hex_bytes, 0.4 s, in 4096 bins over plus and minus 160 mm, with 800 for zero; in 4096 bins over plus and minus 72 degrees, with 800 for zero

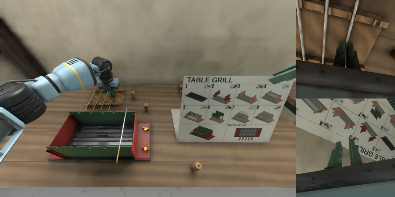R 377 165 242, -1 88 47, -76 30 -58, 16. L -225 447 447, -1 100 0, 100 1 1, 5. Base. Head 0 47. Camera 478, 0 73 69, 100 0 0

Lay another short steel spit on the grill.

800800800800800800DB280080A768800800800FFF800800800800800
